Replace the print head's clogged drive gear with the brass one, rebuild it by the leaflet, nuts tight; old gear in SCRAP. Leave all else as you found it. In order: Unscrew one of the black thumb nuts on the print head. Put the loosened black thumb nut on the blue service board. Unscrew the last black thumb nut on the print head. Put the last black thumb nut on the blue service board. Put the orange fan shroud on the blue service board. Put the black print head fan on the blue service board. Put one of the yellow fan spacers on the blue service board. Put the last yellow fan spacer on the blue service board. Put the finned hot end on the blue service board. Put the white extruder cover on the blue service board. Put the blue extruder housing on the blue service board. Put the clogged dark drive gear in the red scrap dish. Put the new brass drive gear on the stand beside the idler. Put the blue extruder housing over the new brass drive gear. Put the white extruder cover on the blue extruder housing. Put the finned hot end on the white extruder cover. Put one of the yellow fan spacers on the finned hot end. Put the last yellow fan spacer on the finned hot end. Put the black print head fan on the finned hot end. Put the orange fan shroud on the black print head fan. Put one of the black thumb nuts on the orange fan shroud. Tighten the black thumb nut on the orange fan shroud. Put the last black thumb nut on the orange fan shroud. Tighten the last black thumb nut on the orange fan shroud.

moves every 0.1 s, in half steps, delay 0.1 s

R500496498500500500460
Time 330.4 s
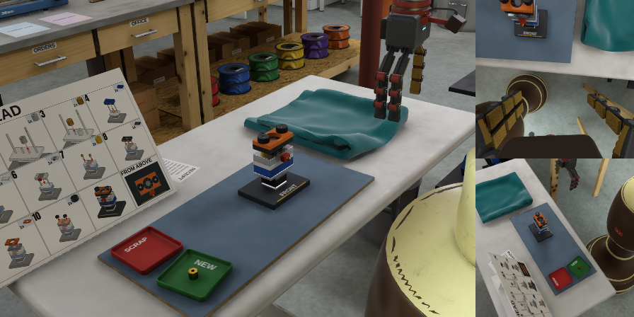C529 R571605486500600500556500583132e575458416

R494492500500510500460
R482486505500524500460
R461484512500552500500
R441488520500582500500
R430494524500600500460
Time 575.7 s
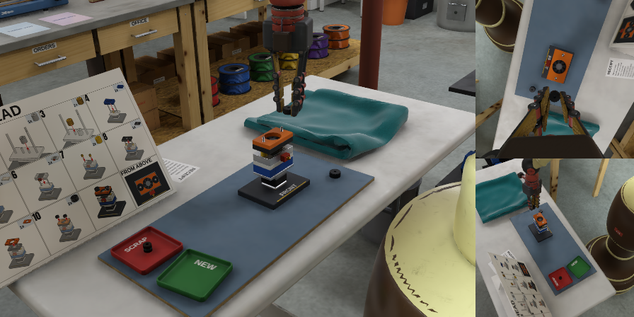C529 R517610510500600501403500524023e548475433

R443492416498444500500
R454518431498456500500
R467530454500468502500
R484530475500480502500
R495522488500490502500
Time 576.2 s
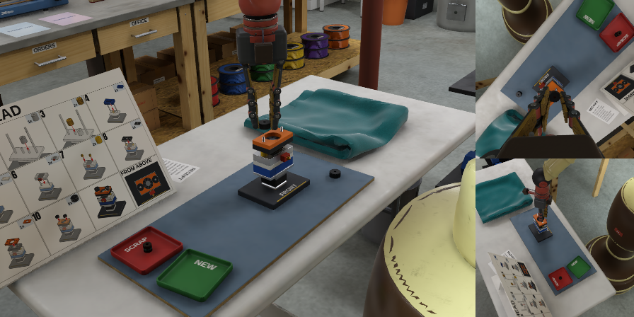C529 R506614496500600501401500488023e543473428

hold
R500500496
R500496496500500500500
hold
hold
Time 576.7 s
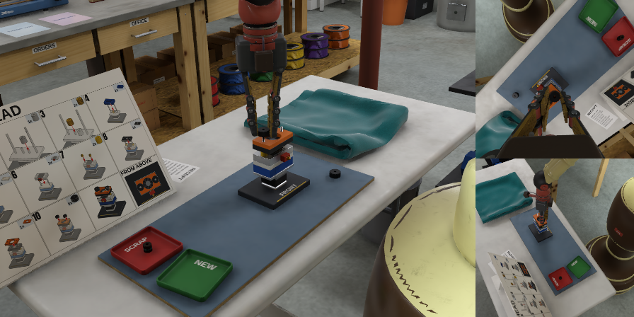C529 R506616495500600501401500487023e543474428

R500498500
R500500500
R500502498
R500504496
R500504496
R500504496
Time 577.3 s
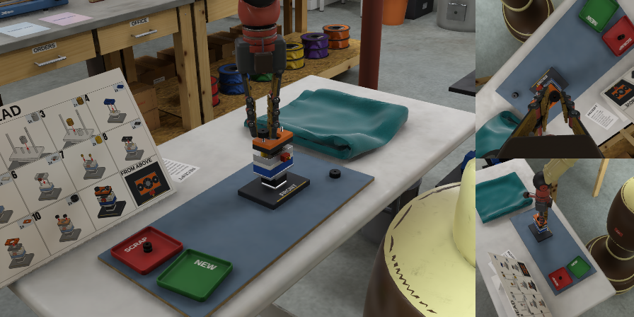C529 R505617496500600501401500487023e542475429

R500502498
hold
hold
hold
R502500498500526500500
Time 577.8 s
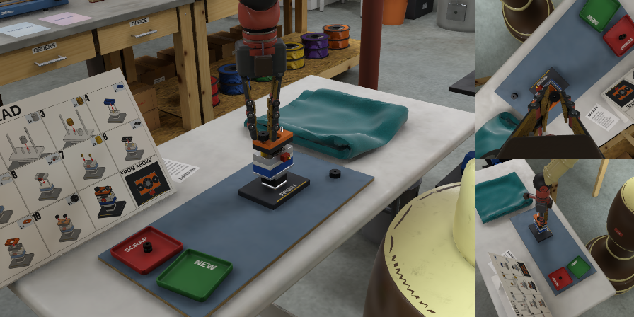C529 R505618496500600500401500487023e542475429

R502502498500558500500
R500502498500588500500
R500498498500608500500
R500498498500620500500
R500498498500624500500
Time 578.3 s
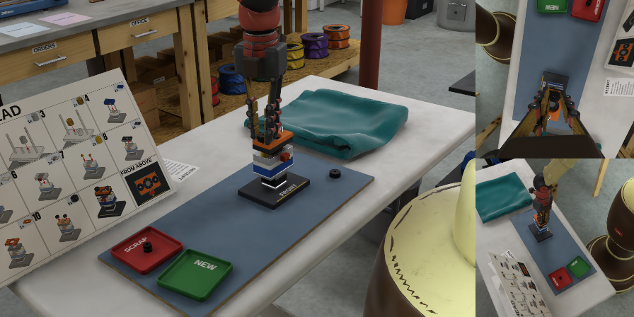C529 R506619496499600500421499562023e542476430

R500498498500622500500
R502498498500622500500
R502498498500622500500
R502498498500624500500
R502498498500624500500
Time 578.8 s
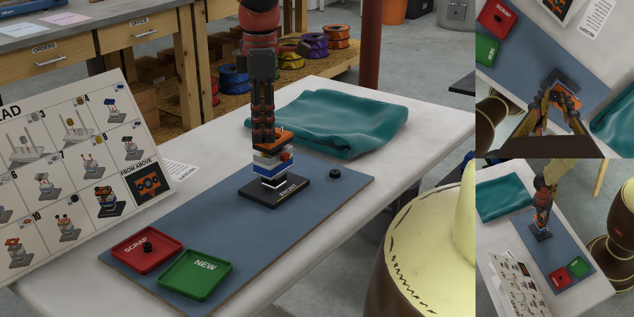C529 R506619496500600501520499598023e542476429

R502498498500622500500
R502498498500622500500
R502498498500622502500
R502498498500622502500
R500498498500622502500
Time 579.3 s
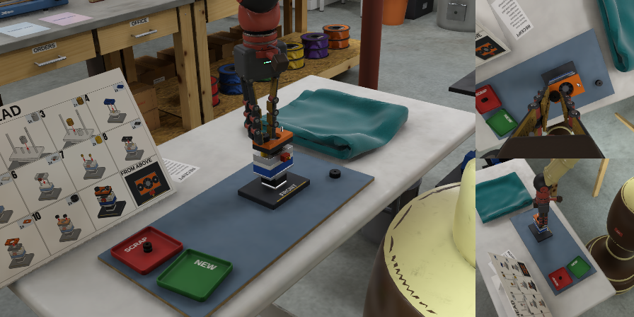C529 R506619496500600501596500526023e542476429

R500498498500624500500
R500498498500624502500
R500498498500622502500
R500498498500622502500
R500498498500622502500
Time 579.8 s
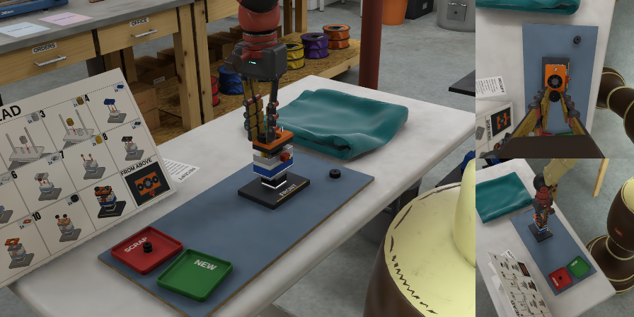C529 R506619496500600501567500426023e542476430

R500498498500624500500
R500498498500624500500
R500498498500622500500
R500498498500622500500
R500498498500614500500
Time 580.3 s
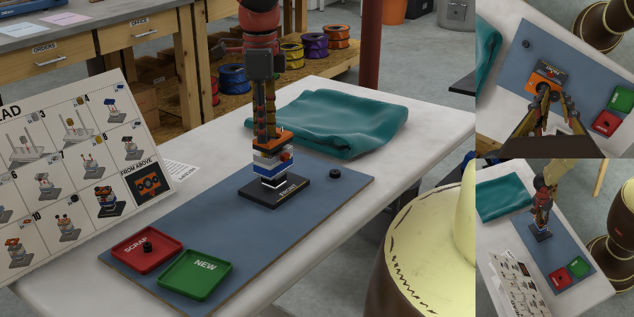C529 R506619495500600500463500407023e542476430

R500498498500574500500
hold
hold
R500498498500500500500
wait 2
R500498498500500500510
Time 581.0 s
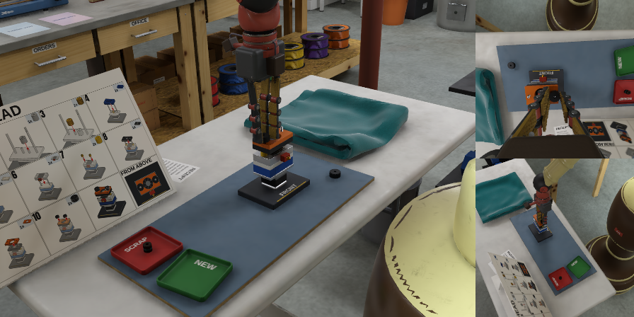C529 R506619495500600500435500424023e542476430

hold
hold
hold
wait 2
R500496496502494500500
R500494496502472500500
